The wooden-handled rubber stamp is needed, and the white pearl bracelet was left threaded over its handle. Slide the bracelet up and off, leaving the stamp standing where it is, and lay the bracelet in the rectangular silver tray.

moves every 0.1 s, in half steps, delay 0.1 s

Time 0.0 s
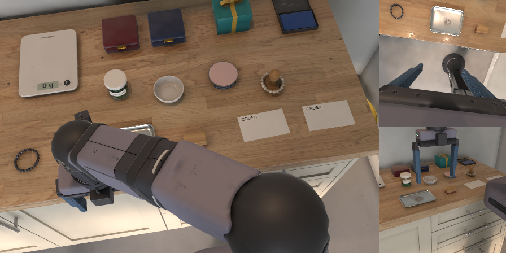C564 R456694306499600500599501514128e515589271

hold
R510502509
R523504521500502500496
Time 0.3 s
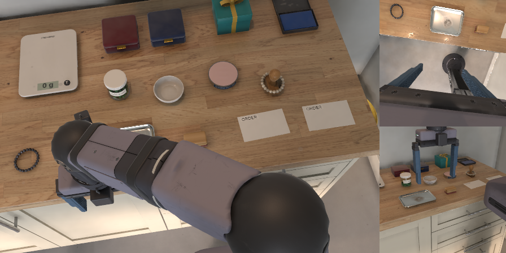C564 R456694306499600500599501514128e515589271

R541506540500504500500
R557508560500506500497
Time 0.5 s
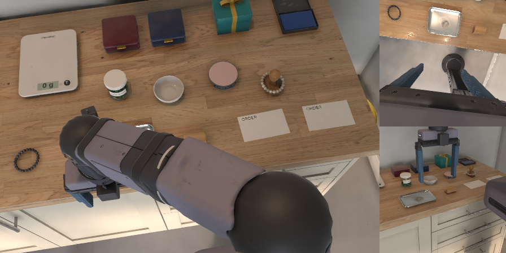C564 R459694309499600500599501513124e516589271

R569512570500506500500
R575512574500506500496
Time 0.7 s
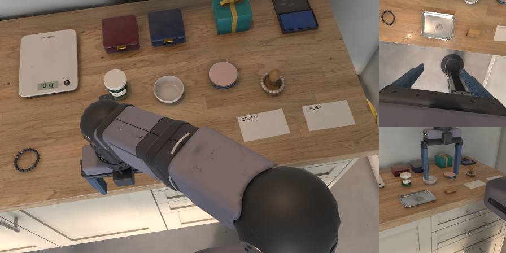C564 R466695317499600500599501511121e517588272

R576512576502506499500
R576512576501506497497
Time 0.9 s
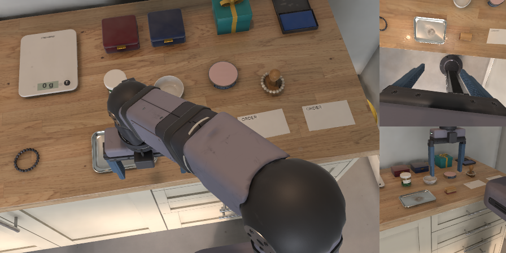C564 R474697325499600500600501508117e519588274

R576512576501506497500
R574512577501506497497
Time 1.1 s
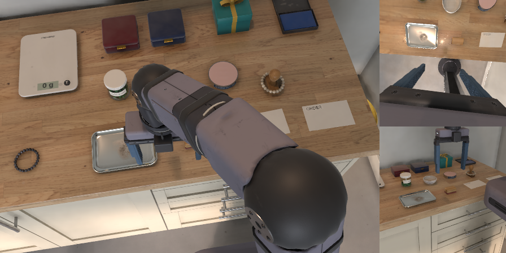C564 R481698331499600500600501507114e520589277

R576514576501508497500
R576514576502508499497
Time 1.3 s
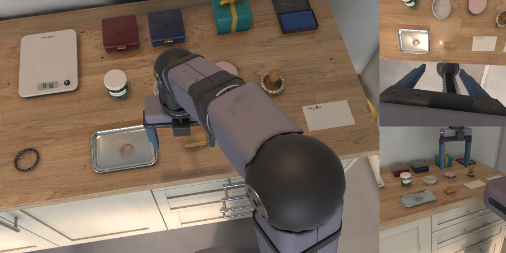C564 R491699341499600500600501504111e520590281

R576512576502506499500
R576512576501506497496
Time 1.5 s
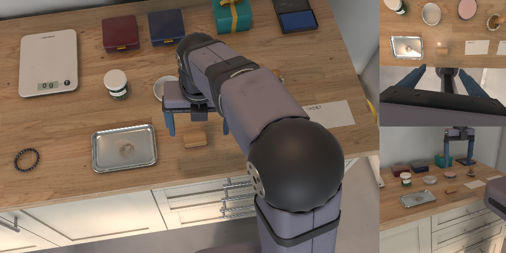C564 R499701350499600500600501501108e522591286

R574512577501508497500
R575514579502508499497
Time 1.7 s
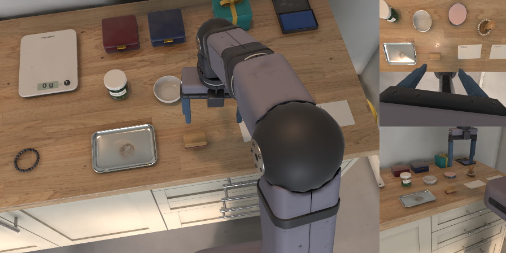C564 R508702358500600500600500498104e523593292

R577512578500506500500
R576512576499506498497
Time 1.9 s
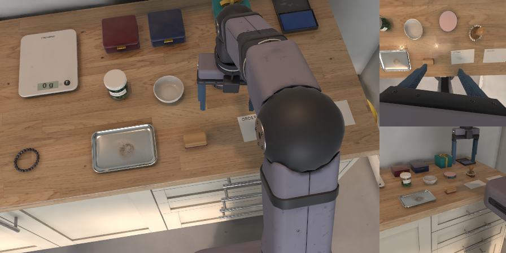C564 R516704366499600500600501495101e525596298

R574514577
R574514577502504499497
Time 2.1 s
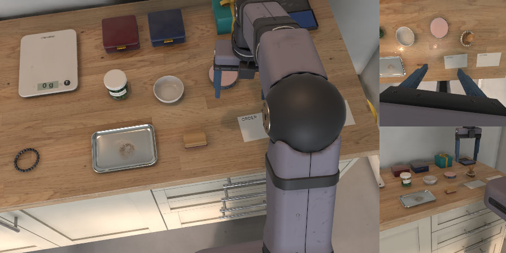C564 R524705375500600499600500493098e528600305

R574516577502504499500
R573520575502504499497
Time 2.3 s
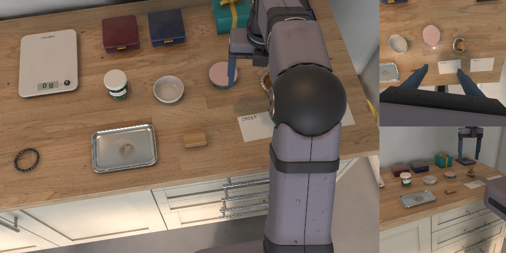C564 R533706383499600499600501492095e531605311

R569532570
R562544562
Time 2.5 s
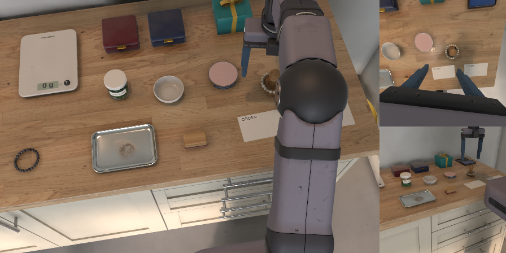C564 R541709391499600499600501491092e535612318

R543546546
R523542526
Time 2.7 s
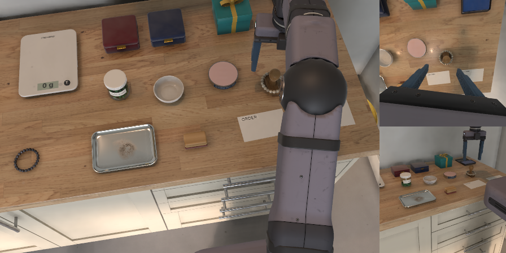C564 R547714397499600499600500491092e538620324

R508528510
hold
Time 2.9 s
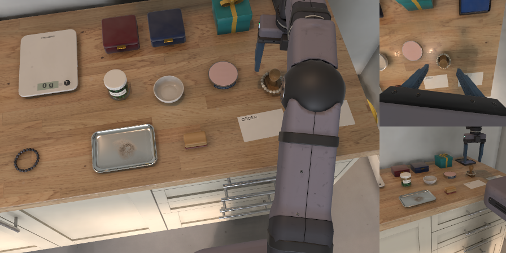C564 R549718399500600499600500491092e539626327

hold
hold
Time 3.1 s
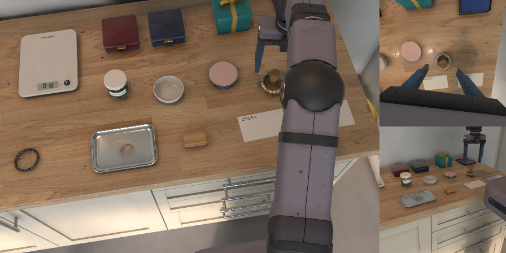C564 R549719399500600499600500491092e540626327

R498504501500498500500
R500516504500486500500
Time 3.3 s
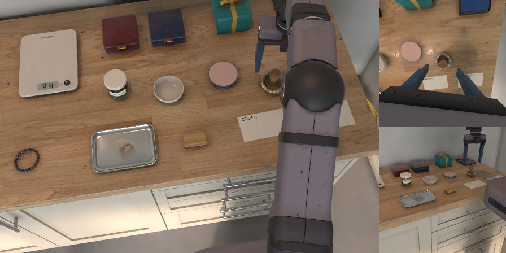C564 R549719399500600500600500491092e540626327

R501530508500472500500
R502548510500466500500
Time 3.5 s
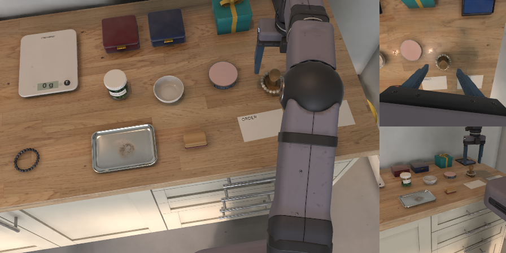C564 R549721400500600499600500498092e540627328

R503562507500468500500
R501560504502480499500
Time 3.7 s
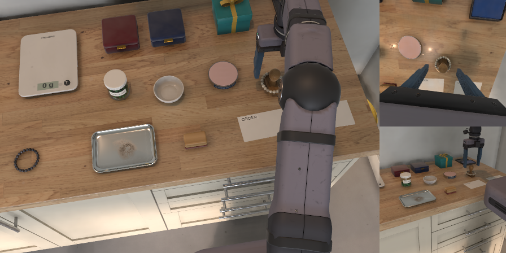C564 R549727401500600499599500511092e540631329

R501550502
R500536500
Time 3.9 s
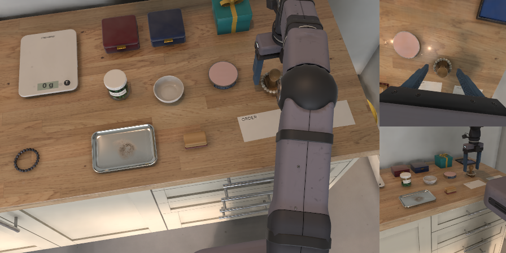C564 R549732401500600500599500517092e540634331

R500526500
R500512500
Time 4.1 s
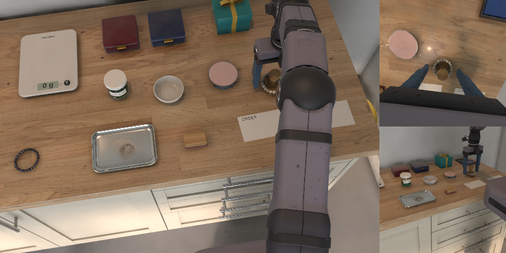C564 R549737401500600500599500517092e540636331

hold
R500500500
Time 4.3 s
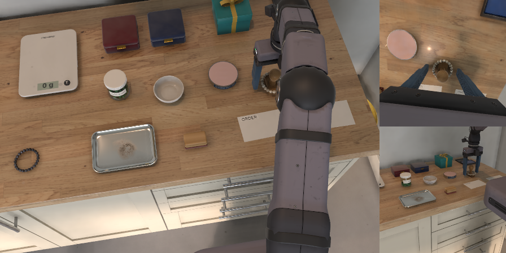C564 R549738401500600500599500517092e540637332

R500500500500500500470
hold
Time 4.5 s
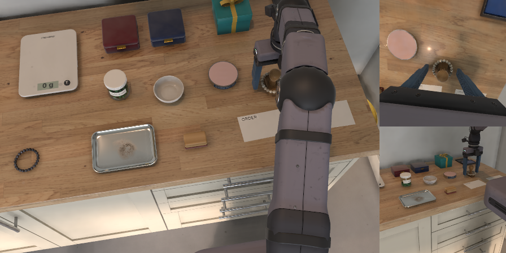C564 R549738401500600500599500517091e540637332

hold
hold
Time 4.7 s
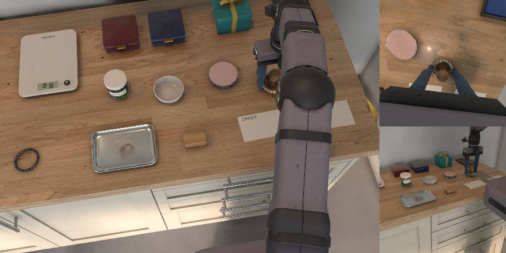C564 R549738401500600500599500517066e540637332

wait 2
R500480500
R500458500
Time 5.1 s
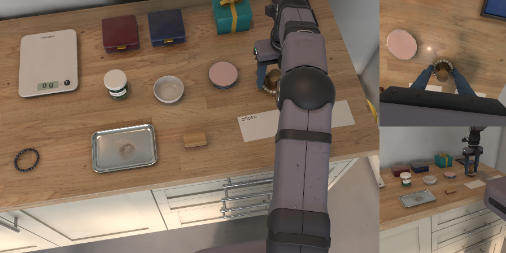C564 R549738401500600500599500517066e540637332

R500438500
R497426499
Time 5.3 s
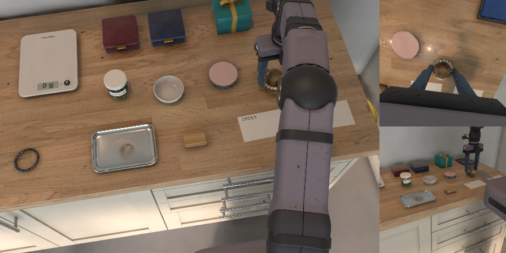C564 R549734401500600500599500517066e540634331

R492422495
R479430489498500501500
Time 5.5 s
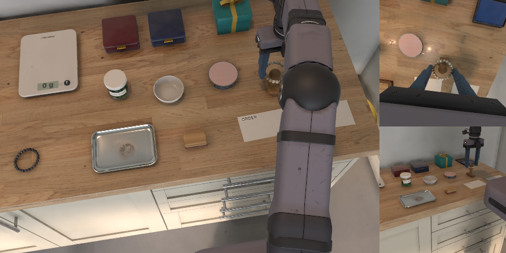C564 R549723401500600501599500517067e540630329

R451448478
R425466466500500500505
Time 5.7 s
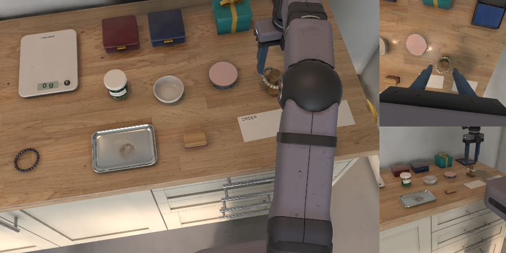C564 R546716400500600500599500517067e539626327

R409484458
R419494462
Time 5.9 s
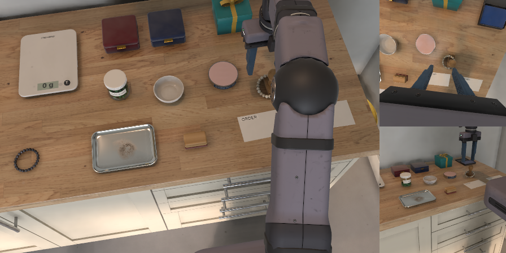C564 R537713396500600501599500517062e535620324

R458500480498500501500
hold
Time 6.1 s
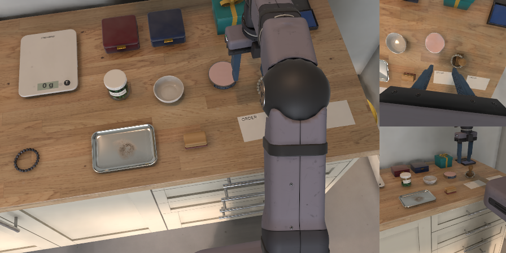C564 R529713392501600501599499517062e530615320

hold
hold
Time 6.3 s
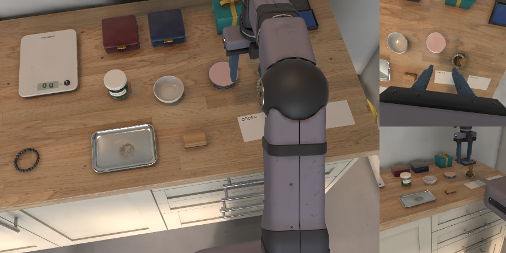C564 R529713392500600500599500517062e530615320

hold
R505506502507516495503
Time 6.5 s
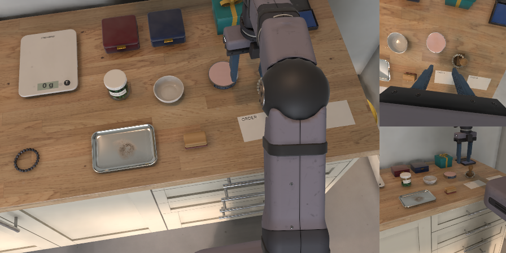C564 R528713392500600500599500517062e530615320

R513514506514534492510
R518520508521548488500
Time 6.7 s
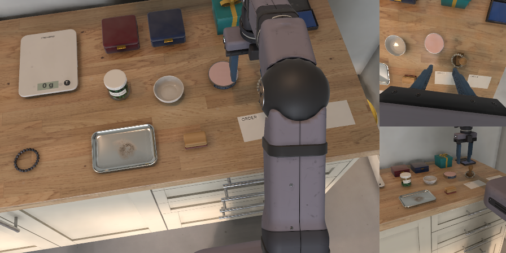C564 R529714392502600503600497508072e530614320

R524526508525556486508
R529532508527560486500
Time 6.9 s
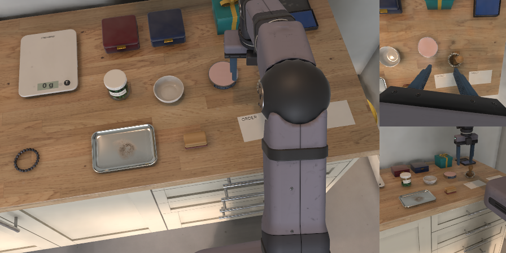C564 R531716393506599509600494494072e529612318

R531534509527562486505
R529530508526562484500
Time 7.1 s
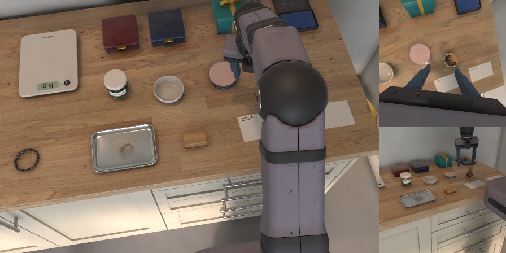C564 R535720394517597517593490465085e528611317

R526524507526558484500
R521516505523550487500
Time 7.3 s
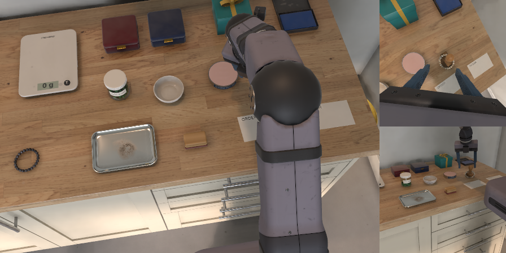C564 R538723395527594521582489444085e526612317

R515512501518542491500
R509506501511524494500
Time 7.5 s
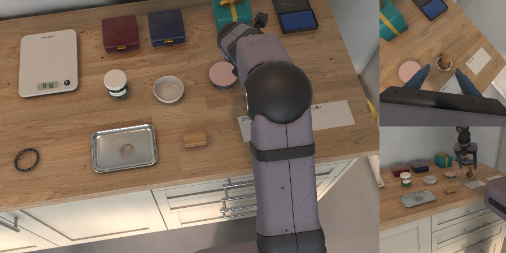C564 R540725395534591523571491430085e524613318

R503502501506508498503
hold
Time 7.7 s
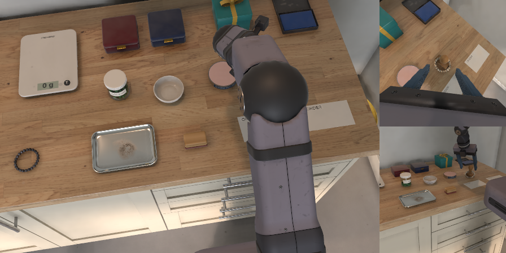C564 R541726395538590524566492425085e523614319

R500498500500500500500
hold
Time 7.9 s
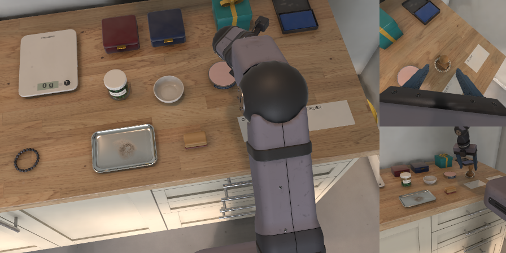C564 R541726395538589524565493425088e523614319

hold
hold
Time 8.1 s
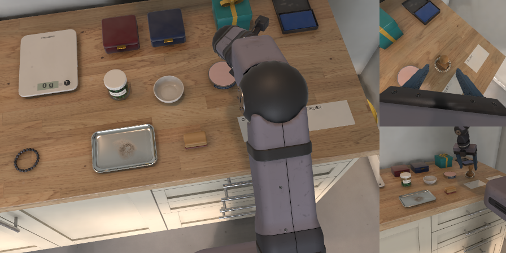C564 R541726395538589524565493425088e523614319

R508520503
R516540509
R520552514
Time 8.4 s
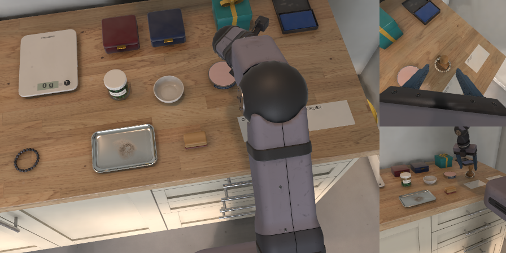C564 R541727395538589524565493425088e523615320

R520552514
R515540511
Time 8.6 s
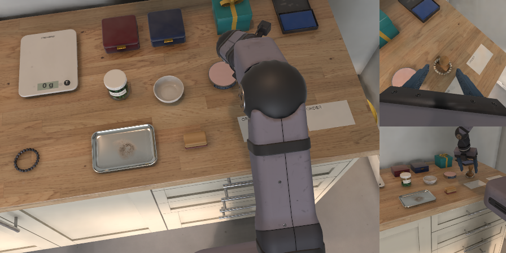C564 R543733397538590524565492425088e524619323

R511526507
hold
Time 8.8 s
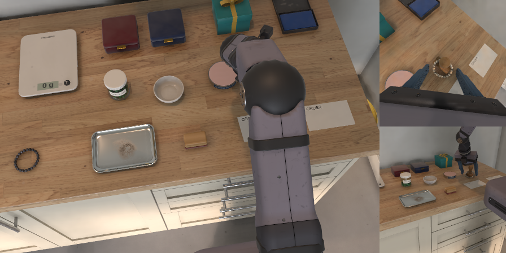C564 R545738398538590523565492425088e524622325

hold
R500500500
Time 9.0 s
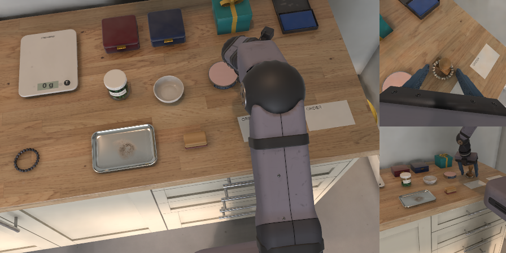C564 R546739399538590524565492425088e525623326

R500502500500500500477
hold
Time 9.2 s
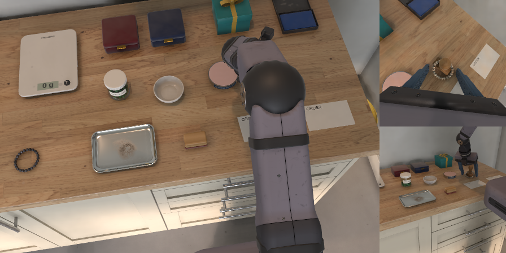C564 R546739399538589524565493425088e525623326

R500500500
hold
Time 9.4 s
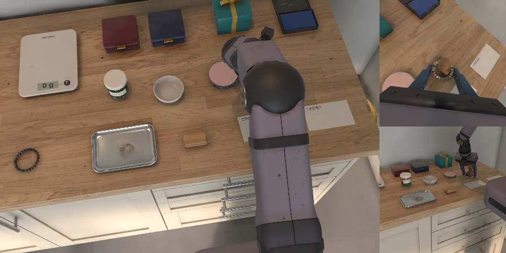C564 R546739399538589524565493425069e525624326

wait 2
R502490499496500506500
R503480501490500512500
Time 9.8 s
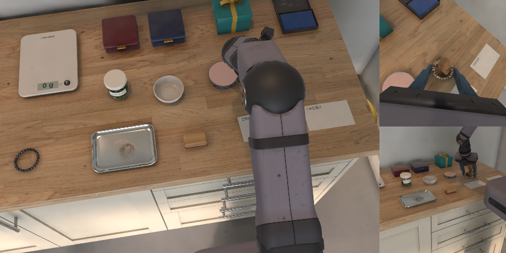C564 R546739399538590524565493425069e525624326

R505474507486500520500
R505470509483500528500
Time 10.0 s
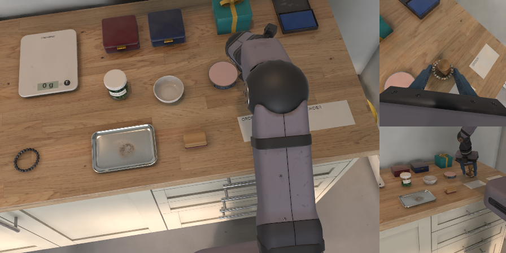C564 R546737399534592521566493425069e526623326

R505460509482500531500
R503448507480500533500
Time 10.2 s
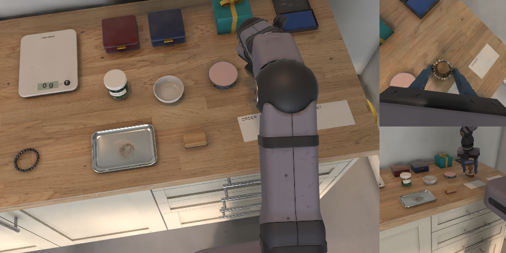C564 R547734400525596515566495425069e530623326

R500436504482500531500
R496430500483498528500
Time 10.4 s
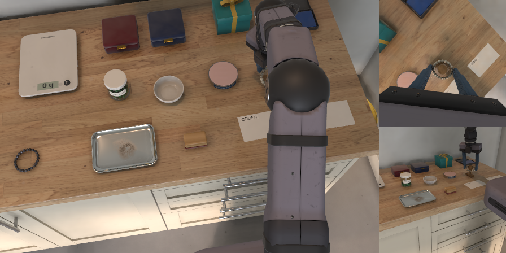C564 R548728400513599508567497425069e535624326

R481432490489492517500
R463442482496486506500
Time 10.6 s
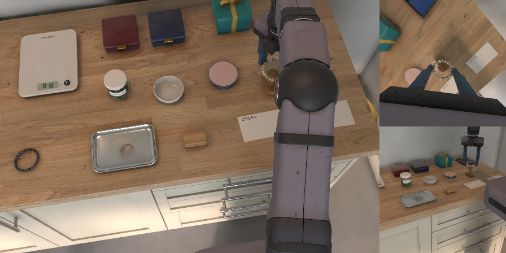C564 R547720401503600502567500426069e538626327

R436458471500484500500
R417476461499482498500
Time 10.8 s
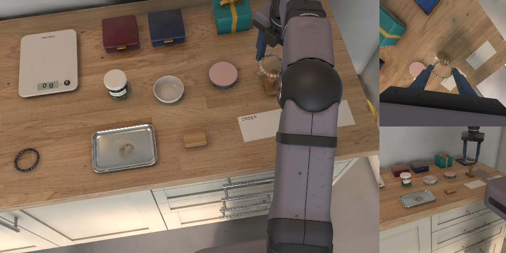C564 R544714399500600500571501430069e537622325

R408490456500478500500
R406496456498476501500
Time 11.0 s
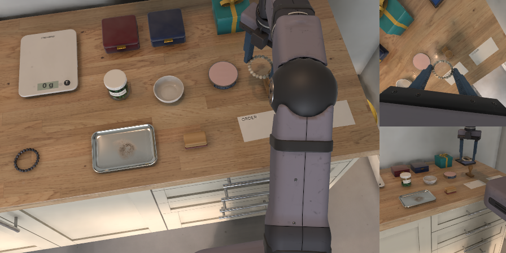C564 R534711395500600501576500435069e532617322

R406498456498476501500
R406500455498474501500
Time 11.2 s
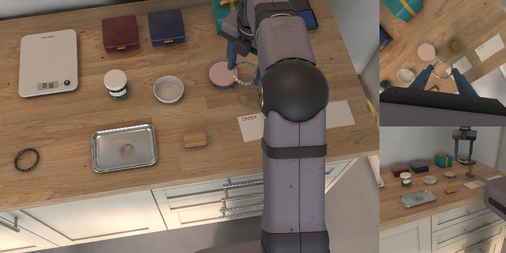C564 R524710390500600500581500442069e528612318

R406502455500474500500
R406500456500474500500
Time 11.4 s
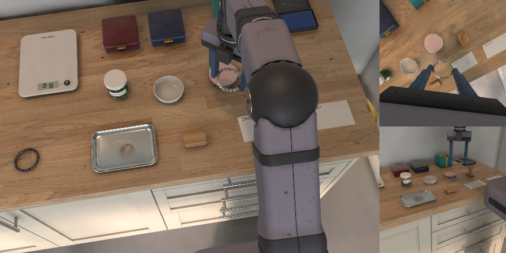C564 R514710385500600500587500450069e523610315

R405500457499472503500
R406500456499472503500
